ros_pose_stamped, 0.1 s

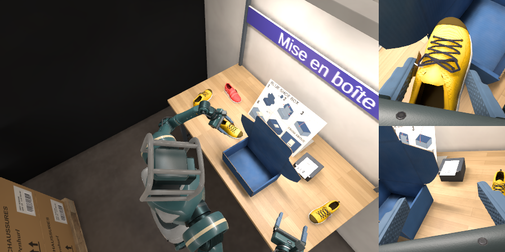R 387 -356 305, 83 45 -34, 47 -88 -4, 92. L 463 212 224, 45 -49 -74, -87 -43 -24, 68. Base. Camera 27 -309 1352, 19 49 -85, 86 -50 -10
right_pose: {position: {x: 0.3872, y: -0.3563, z: 0.3054}, orientation: {x: -0.797, y: -0.186, z: -0.554, w: 0.152}}
right_gripper: {position: 0.0920}
left_pose: {position: {x: 0.4628, y: 0.2122, z: 0.2242}, orientation: {x: 0.772, y: -0.525, z: 0.348, w: 0.083}}
left_gripper: {position: 0.0676}
base: {forward: 0.0000, left: 0.0000, turn_left: 0.000}

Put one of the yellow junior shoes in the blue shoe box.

right_pose: {position: {x: 0.4191, y: -0.3676, z: 0.2651}, orientation: {x: -0.822, y: -0.151, z: -0.535, w: 0.119}}
left_pose: {position: {x: 0.4722, y: 0.1622, z: 0.2172}, orientation: {x: 0.746, y: -0.561, z: 0.343, w: 0.100}}
left_gripper: {position: 0.0577}
base: {forward: -0.0001, left: 0.0000, turn_left: 0.000}
